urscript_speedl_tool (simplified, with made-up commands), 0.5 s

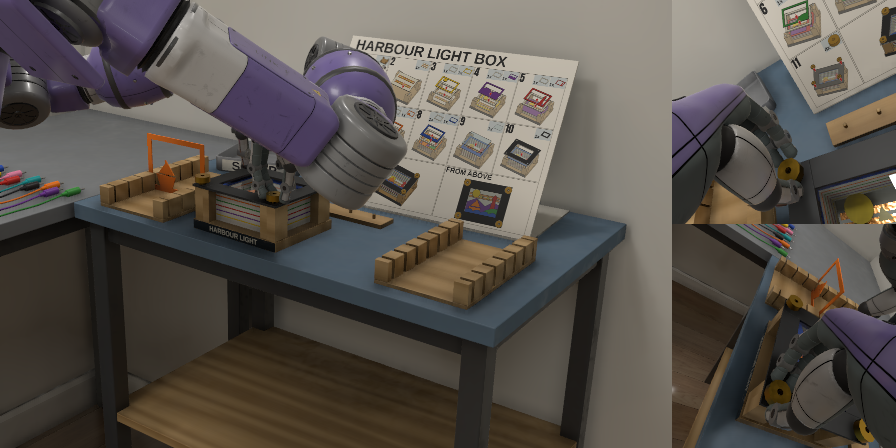R -79 412 1291, 0 100 -1, -70 1 71, 20, tips 14 28 125, 23 65 125, 6 63 125, -10 42 56. L -129 410 1473, 0 100 0, -40 1 -91, 21, tips 14 -28 125, 24 -64 125, 6 -64 125, -10 -42 57. Base. Camera 503, 1 34 94, 100 -2 0

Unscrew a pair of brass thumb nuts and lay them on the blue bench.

right: speedl(in_tool([-0.001, 0.000, 0.000, 0.00, 0.01, 1.99]), a=5)
right: rq_move(200)
right: set_thumb([0.001, 0.006, 0.000])
right: set_index([-0.001, 0.000, 0.000])
right: set_middle([0.000, 0.002, 0.002])
right: set_ring([0.000, -0.002, 0.015])
left: speedl(in_tool([-0.001, 0.002, 0.002, 0.00, 0.00, 1.98]), a=5)
left: rq_move(200)
left: set_thumb([0.002, -0.004, 0.001])
left: set_index([0.000, 0.002, 0.001])
left: set_middle([0.000, 0.001, 0.002])
left: set_ring([0.000, 0.002, 0.017])
set_base([0.000, 0.000, 0.000])
